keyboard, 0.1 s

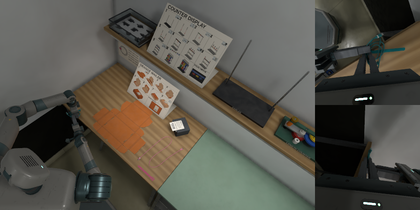R -508 1482 859, -42 14 89, -6 -99 13, 6. L -482 1475 870, 0 100 0, -42 0 91, 12. Base. Camera 2308, 9 82 57, 99 -11 0

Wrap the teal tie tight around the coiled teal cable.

R> x1 L> x1
